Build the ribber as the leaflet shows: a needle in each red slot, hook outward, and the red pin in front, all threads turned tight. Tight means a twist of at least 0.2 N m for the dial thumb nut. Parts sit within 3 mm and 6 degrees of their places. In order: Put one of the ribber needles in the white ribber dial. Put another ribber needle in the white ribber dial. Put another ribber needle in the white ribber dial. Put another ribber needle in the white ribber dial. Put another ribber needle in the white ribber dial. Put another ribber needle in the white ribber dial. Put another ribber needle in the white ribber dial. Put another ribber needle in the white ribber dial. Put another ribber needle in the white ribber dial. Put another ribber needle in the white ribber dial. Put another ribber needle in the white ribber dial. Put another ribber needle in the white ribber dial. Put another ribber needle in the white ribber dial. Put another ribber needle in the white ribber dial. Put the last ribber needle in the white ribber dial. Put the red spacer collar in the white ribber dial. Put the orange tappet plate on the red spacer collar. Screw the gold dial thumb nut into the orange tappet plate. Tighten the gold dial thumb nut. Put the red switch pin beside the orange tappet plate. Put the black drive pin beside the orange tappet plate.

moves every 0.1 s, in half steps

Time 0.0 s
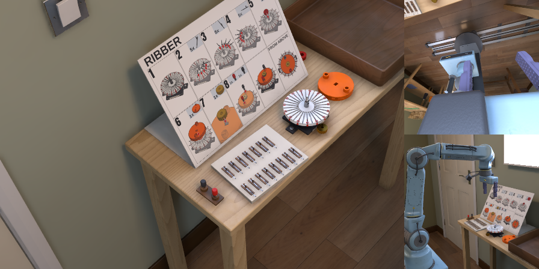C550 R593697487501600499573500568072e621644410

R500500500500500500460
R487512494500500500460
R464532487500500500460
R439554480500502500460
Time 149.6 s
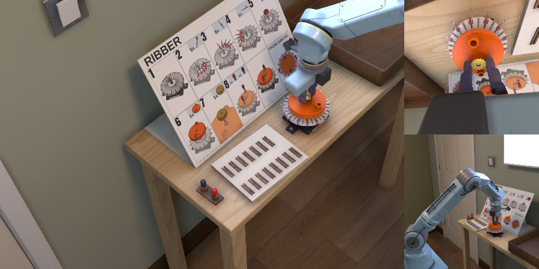C550 R541765497500600500427500432024e606674467

R502500497500524500500
R504500495500552500500
R505500491500580500500
R503500490500600500500
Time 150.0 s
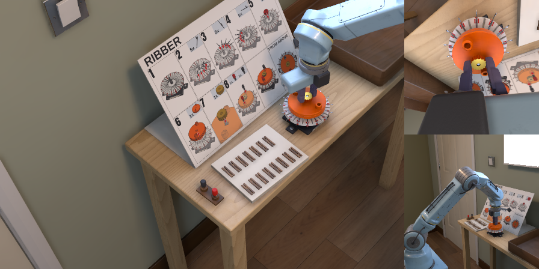C550 R541765496500600500408500461024e605672464

R501500488499606502500
R500500487499608502500
R497500488500608500500
R494500488500608500500
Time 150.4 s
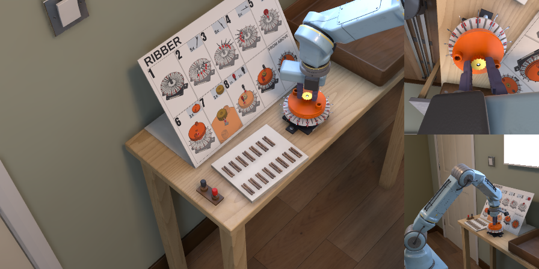C550 R541765494500600500408500540024e600669458

R493500489502608501500
R492500491500612503500
R489500494499614502500
R488500496500614500500
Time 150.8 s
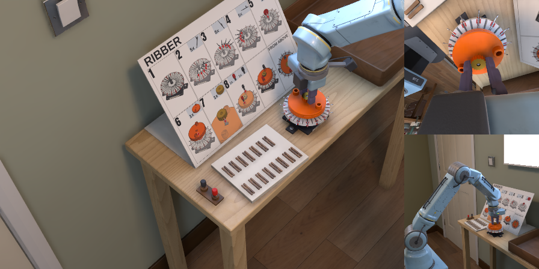C550 R540765492500600500467500594024e594667453

R487500497500614500500
R487500500499616502500
R489500504499618502500
R489500507499618502500
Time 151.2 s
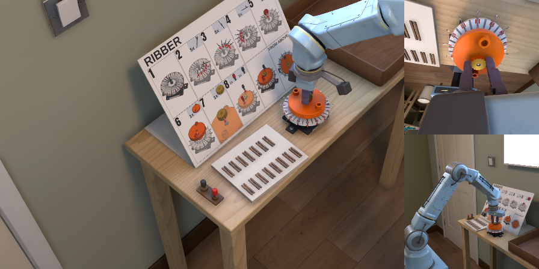C550 R537765492500600500551500586024e587667447

R491500508499618502500
R494500511499618502500
R496500512499618502500
R500500513499618502500
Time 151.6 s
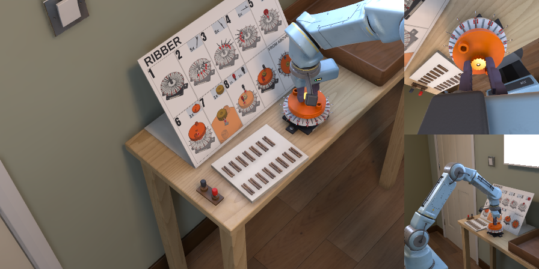C550 R536765495500600500599500514024e580668443

R503500512499618502500
R506500512499618502500
R507500511499618502500
R510500510499618502500e478506485
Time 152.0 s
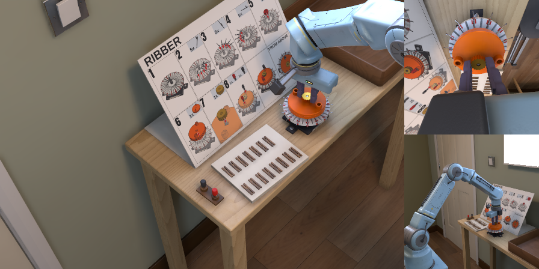C550 R536765497500600500573500432024e574670439

R512500507499618502500
R513500506499620502500
R513500503498618499500
R513500500498618499500
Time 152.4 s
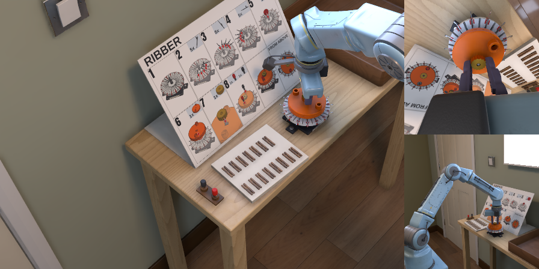C550 R538765498500600500504500400024e568672434

R511500499500612500500
R510500497500596500500
R507500498500570500500
R503498500500536500500
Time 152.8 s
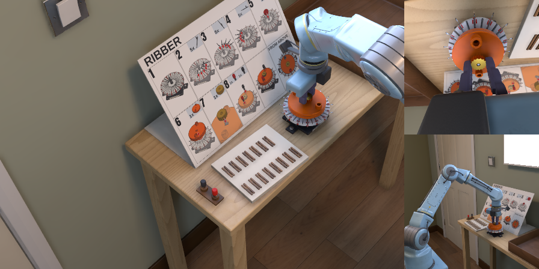C550 R541765498500600500434500425024e562675429

R502498501500512500510
R500498503500502500507
hold
hold
hold
